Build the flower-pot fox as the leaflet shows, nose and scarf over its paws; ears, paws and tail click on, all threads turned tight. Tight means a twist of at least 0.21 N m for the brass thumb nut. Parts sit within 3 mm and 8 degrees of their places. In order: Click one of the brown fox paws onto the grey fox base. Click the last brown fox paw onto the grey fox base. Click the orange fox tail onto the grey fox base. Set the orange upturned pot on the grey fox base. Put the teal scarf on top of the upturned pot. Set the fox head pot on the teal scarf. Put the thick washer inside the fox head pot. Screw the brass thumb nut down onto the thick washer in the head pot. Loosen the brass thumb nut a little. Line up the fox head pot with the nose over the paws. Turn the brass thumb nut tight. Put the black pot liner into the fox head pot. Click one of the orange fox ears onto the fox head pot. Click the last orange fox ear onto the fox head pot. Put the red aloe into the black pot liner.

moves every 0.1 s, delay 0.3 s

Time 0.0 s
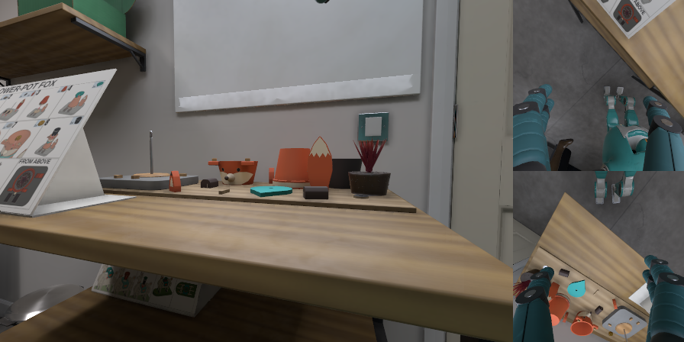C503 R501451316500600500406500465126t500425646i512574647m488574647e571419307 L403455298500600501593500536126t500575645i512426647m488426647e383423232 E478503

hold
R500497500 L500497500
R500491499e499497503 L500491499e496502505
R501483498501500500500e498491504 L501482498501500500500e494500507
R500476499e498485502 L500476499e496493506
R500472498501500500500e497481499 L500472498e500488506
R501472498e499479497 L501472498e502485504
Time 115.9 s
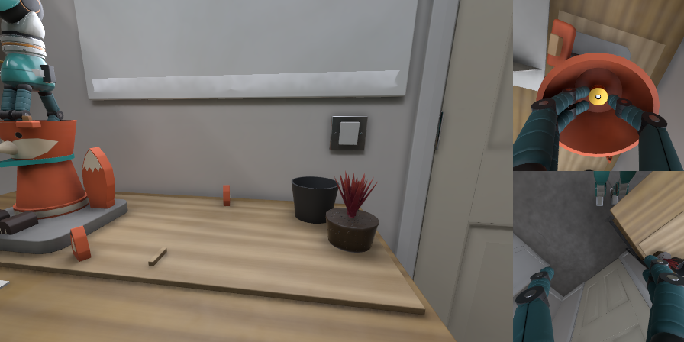C513 R579455255500600500432500573126t500425646i512574647m488574647e589426187 L393510372500600500472500596025t500522645i512479646m488479646e379450299 E546513

L500501500500440500500e501500501
L500500500501440501500
L500500500501440501500
L499500500501440500500e500498500
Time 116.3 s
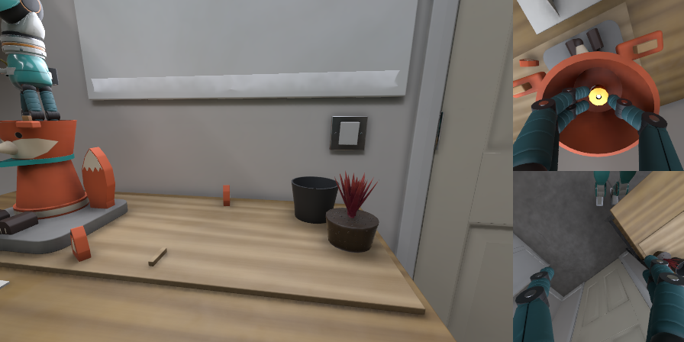C513 R579455255500600500432500573126t500425646i512574647m488574647e589426187 L393510372500600499412500548025t500522645i512479646m488479646e380449299 E546513

L500500500501440500500
L500500500501440500500
L500502500500445500500
L500502500500465500500e500501500
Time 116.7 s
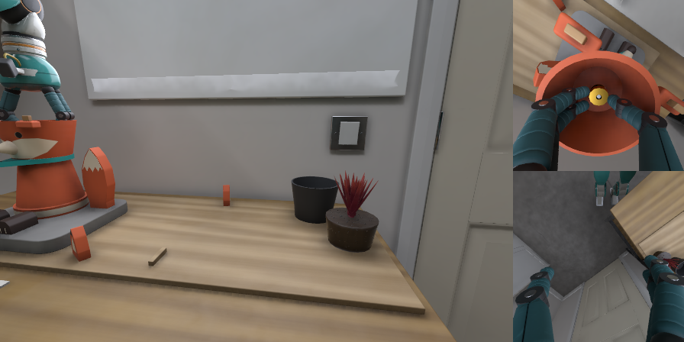C513 R579455255500600500432500573126t500425646i512574647m488574647e589426187 L393510372500600500408500461025t500522645i512479646m488479646e380449299 E546513

L500502500i500504500m500503500
L500502500i500505500m500504500
hold
L500501500500500500500i500504500m500504500
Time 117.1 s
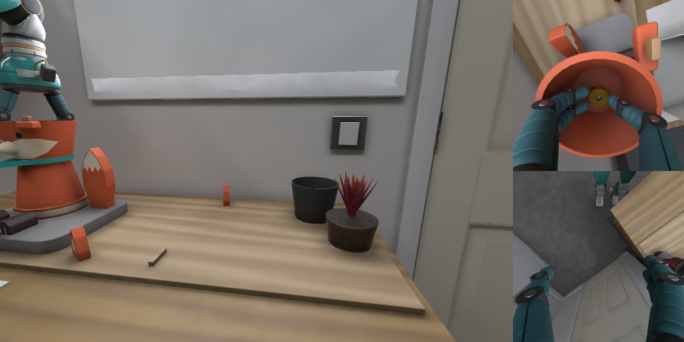C513 R579455255500600500432500573126t500425646i512574647m488574647e589426187 L393511372500600499450499413025t500522645i512480646m488479646e380448299 E546513

Lt500498500i500501500m500501500
Lt500494498i500504498m500503499
Lt500490497i500506498m500505498
Lt500490497i500507498m500506498
L500500500500504500500t500490497i500507498m500506498
L500500500500525500500i500508497
L500501500500547500500t500494498i500506498m500504499
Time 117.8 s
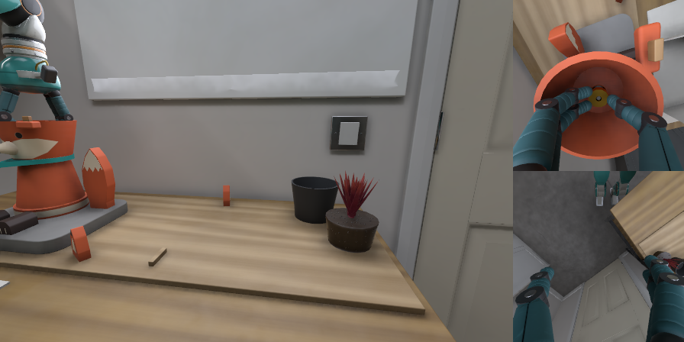C513 R579455255500600500432500573126t500425646i512574647m488574647e589426187 L393511372500600499450499413020t500520645i512483646m488483646e380448299 E546513

L500501501500558499500t500496499i500505498m500503499e499503500
L500501501499560499500
L500501500499560500500
L500500500499559500500e498504500
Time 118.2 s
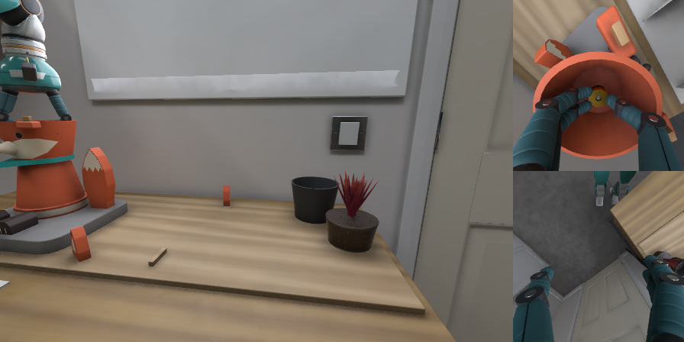C513 R579455255500600500432500573126t500425646i512574647m488574647e589426187 L393511372500600500411500455020t500520645i512483646m488483646e380448299 E546513

L500500501499560500500
L500501501499560499500
L500501500499560499500i500504499e499503500
L500501500500560500500
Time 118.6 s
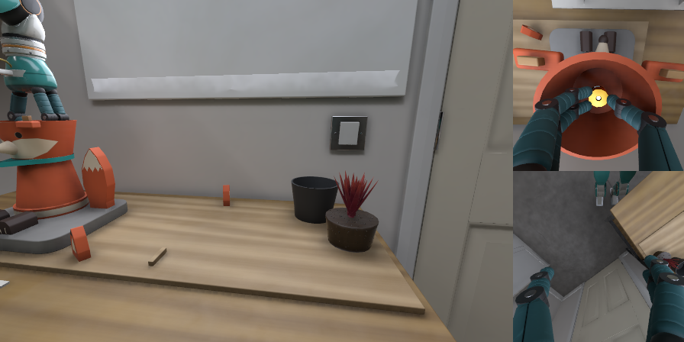C513 R579455255500600500432500573126t500425646i512574647m488574647e589426187 L393511372499600500405500531020t500520645i512484646m488483646e380449299 E546513

L500501500500560500500
L500501500499560500500e499504501
L500501501499560499500
L500501501499560499500
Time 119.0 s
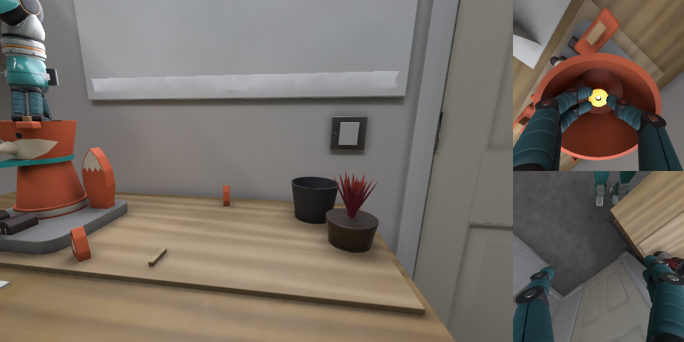C513 R579455255500600500432500573126t500425646i512574647m488574647e589426187 L393511372499600500465500594019t500520645i512484646m488484646e379450299 E546513

L500501500499560500500e500503500
L500501500499560500500
L500501500499560500500
L500501500499560500500e498503500
